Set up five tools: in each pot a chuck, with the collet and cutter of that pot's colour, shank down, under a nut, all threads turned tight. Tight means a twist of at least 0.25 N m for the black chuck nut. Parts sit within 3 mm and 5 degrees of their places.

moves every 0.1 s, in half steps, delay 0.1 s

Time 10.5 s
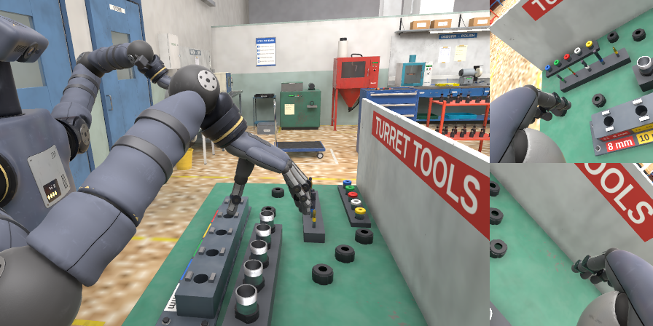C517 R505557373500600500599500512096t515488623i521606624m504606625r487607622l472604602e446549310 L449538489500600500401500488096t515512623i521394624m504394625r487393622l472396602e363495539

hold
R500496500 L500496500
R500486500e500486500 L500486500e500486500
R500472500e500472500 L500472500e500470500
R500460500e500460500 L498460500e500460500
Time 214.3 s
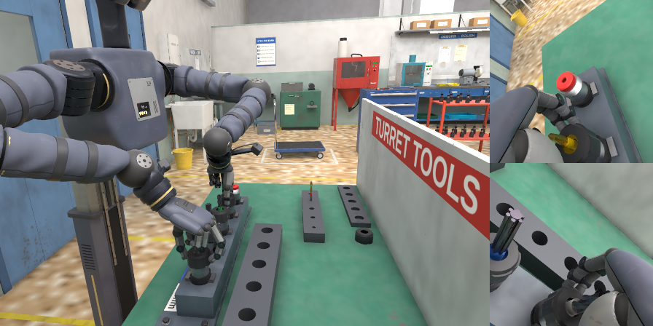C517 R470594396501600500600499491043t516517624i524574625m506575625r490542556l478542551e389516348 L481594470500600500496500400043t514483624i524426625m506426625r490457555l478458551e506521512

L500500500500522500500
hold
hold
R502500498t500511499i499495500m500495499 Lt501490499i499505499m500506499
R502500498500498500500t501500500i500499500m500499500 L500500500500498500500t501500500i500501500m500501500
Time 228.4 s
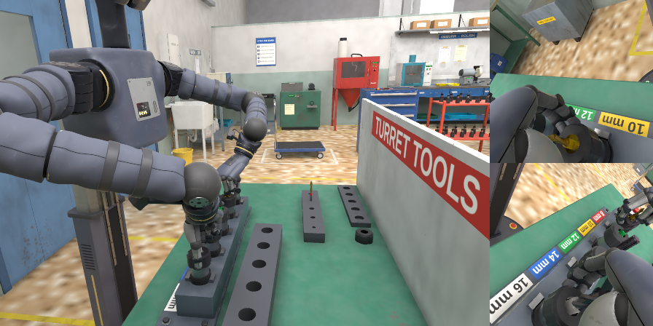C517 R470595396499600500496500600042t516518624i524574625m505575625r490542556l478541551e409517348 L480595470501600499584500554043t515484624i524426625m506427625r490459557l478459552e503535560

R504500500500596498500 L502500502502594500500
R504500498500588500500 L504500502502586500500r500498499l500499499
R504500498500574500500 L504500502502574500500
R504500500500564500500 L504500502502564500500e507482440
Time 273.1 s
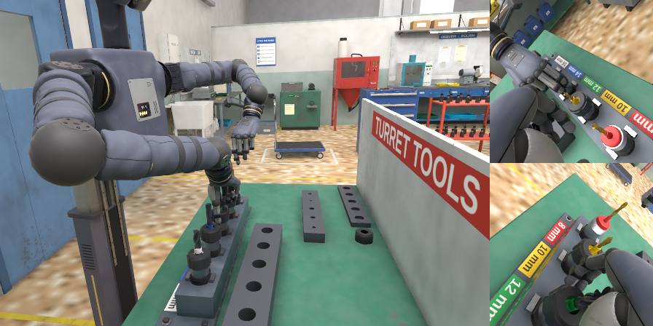C517 R477595445500600499498501600057t515511624i524582626m506582626r490541564l478539558e436528359 L493572498500600500540500592021t515478624i515428625m507457574r490459565l478461558e489505594

R498498502500394500500l500500501 L554486528500462500500r500500501
R498500500500394502500r500499501e577500561 L550486526500466500500
R500500500500396502500 L544486522500470500500
R500500500500396500500 L532490516500476500500
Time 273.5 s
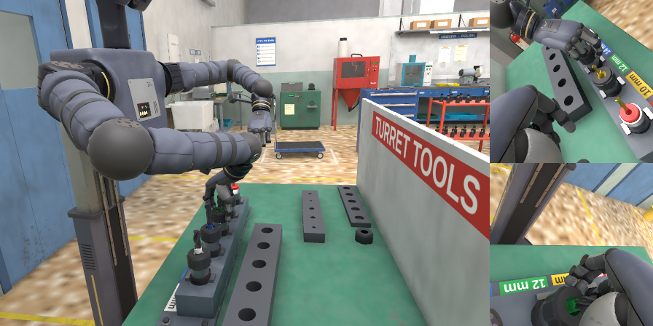C517 R477594445500600500429500570056t515511624i524582626m506582626r490540565l478539560e451529369 L504569504500600500514500599021t515478624i515428625m507457574r490460566l479461559e483504600

R498500500500396500500e565480567 L520494510500484500500
R500500498498396498500 L508498504
R500500498498396498500e551476566
R500500500498396500500 L500500500
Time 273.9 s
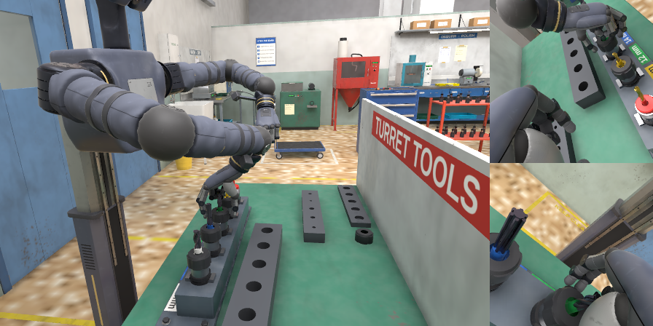C517 R477594445500600501400500500056t515511624i524582626m506582626r490540566l478539560e465526383 L509567506500600500501500600021t515478624i515428625m507457574r490460566l479461559e481504601

R500500500500398500500e538458556
R500500498500410500500
R500500498500428500500e518470530
R498500500500458500500
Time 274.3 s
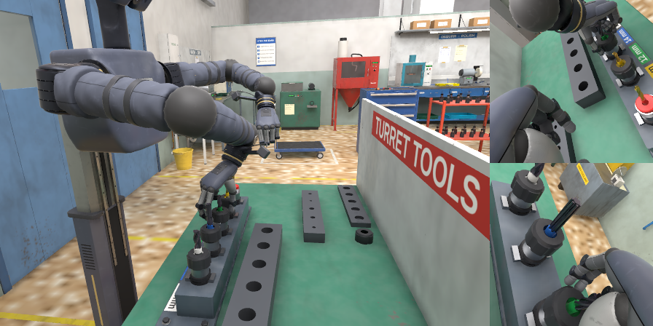C517 R477594445500600500426500433056t515511624i524582626m506582626r490540566l478539560e472519395 L509567506500600500502500600021t515478624i515428625m507457574r490460566l479461559e481504601

R500500500500484500500
hold
hold
hold
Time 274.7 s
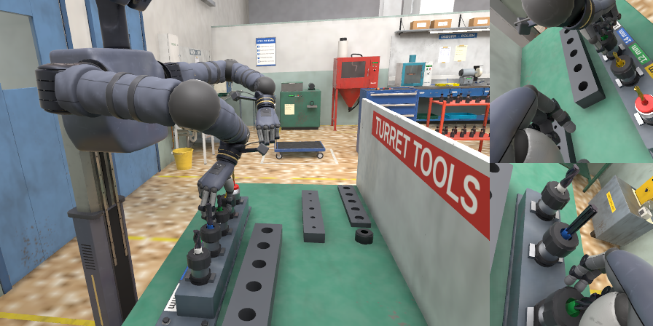C517 R477594445500600500440500420056t515511624i524582626m506582626r490540566l478539560e474517397 L509567506500600500502500600021t515478624i515428625m507457574r490460566l479461559e481504601

Lt500503501i500497501m499500502
Lt499512502i501489501m499499515
Lt500522502i504476501m498481539
Lt500525500i506473499m500449547
Lt500523497i506478497m501440533
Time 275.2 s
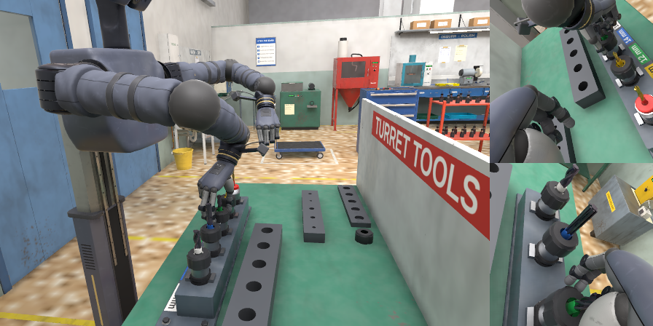C517 R477594445500600500440500420056t515511624i524582626m506582626r490540566l478539560e474518397 L509567506500600500502500600039t515490626i516416627m505455592r490460566l479461559e481504601

Li505489498m502462512
Lm501480500
hold
Rt500503500i500498500m500497500 L500500500500498498500t500498501i501504501m500502500
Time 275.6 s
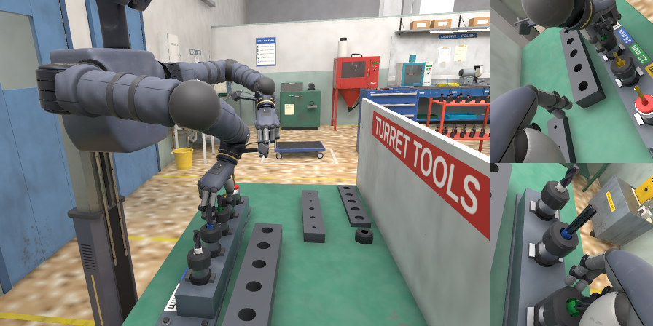C517 R477594445500600500440500420056t515511624i524582626m506582626r490540566l478539560e474518397 L509567506500600500502500600096t515512623i523395624m506399626r490460566l479461559e481504601

Rt500505500i500495500m500494500 L506504494500498490500t500489501i500514501m500512500
R500500500500502500500t500505500 L512510488500496480500i500516501e504492496
Rt500505500i500495500m500494500 L528522474500494474500t500487501i500512500m500511500
R498500498500502500500t500504500i500494500m500494500 L548532460500492472500m500505500
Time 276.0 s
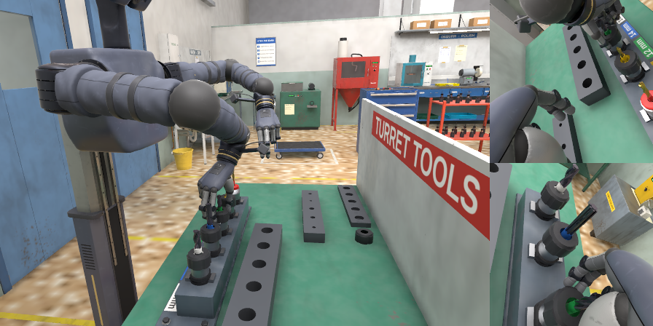C517 R477594445500600500439500420048t515514624i524579626m506577626r490540566l478539560e474518397 L511568505507600500500500600084t515505624i524407625m506406625r490460566l479461559e481504601

R500500498t500499500i500494500m500499500 L564544447502488472500i500504500m500505500
Ri500494500m500500499 L574550441502486472500t500497498m500504500
R500500500500504500500t500507499i500497499m500496498 L575552437502486474500t500503499m500502499
R500500500500512500500t501516498i499495499m500491498r500500497l501500498 L577550437502486478500t500497500i500504500m500505499r500500499l500500499
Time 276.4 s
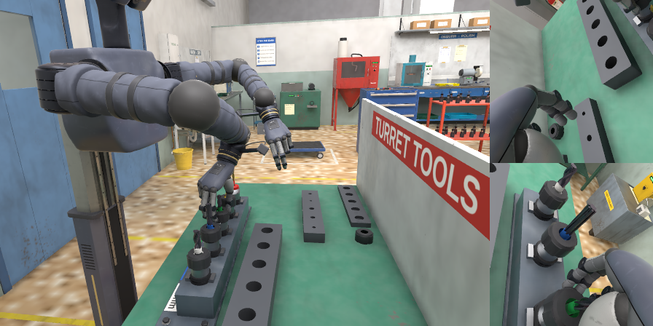C517 R477594444500600500439500421046t515514624i524574626m506576626r490540566l478539560e474518397 L524577495527596503492499600068t515496625i524414625m506412626r490460566l479461559e491505591

R500500502500530500500t502523496i499491498m500489497 L579550439502484486500t500496500i500501500m500501500r500501500l500501500e549536424
R500500502500552500500r500500497l501500497 L581550439500484494500t500494500i500502500m500502500r500500499e545536416
R500500500500574500500i499489498m499488497r500500497l501500497 L581552439500486498500t501500500i500499500m500499501r500500501l500500501e539538414
R500500500500592500500 L581552439500486498500t500499500i500499500e533536412
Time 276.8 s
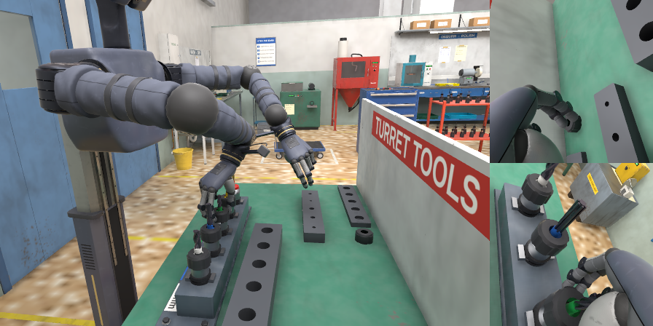C517 R477594445500600500423500436043t515516624i524574626m507575625r490540563l479539558e472519395 L541588482536593507481499598062t515492625i524416625m506415625r490460566l479461559e502512574

R500500500500602500500r500500497l500500498 L581550439498484498500m500499500e527534410
R500500500500604500500m500488497r500501497l500500498e459510438 L581550439498484498500t500499500i500499500e521538404
R500500500500604500500 L581550439500486498500
R500500500500604498500r500501497l500501498 L581550439500486498500
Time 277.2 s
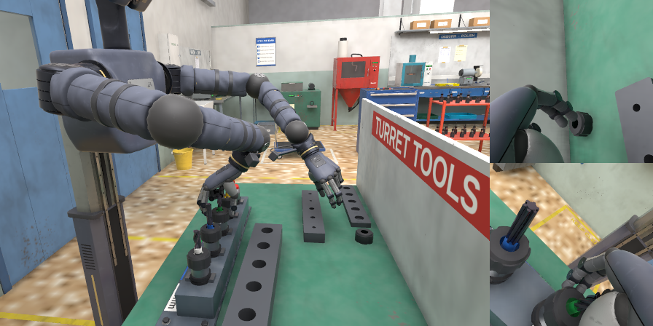C517 R477594445500600500400500503042t515517624i524574626m506575625r490540560l479539555e466523384 L558599469535593511471500596062t515492625i524415625m506415625r490460566l479461560e508520554

R502500500500604498500e437502429 L578548443500486500500
R502500500502604498500 L570542449500486500500
R502500500502604498500r500501499l500501498e429496437 L552530464500490498500
R504500500500604500500 L534520478498494498500
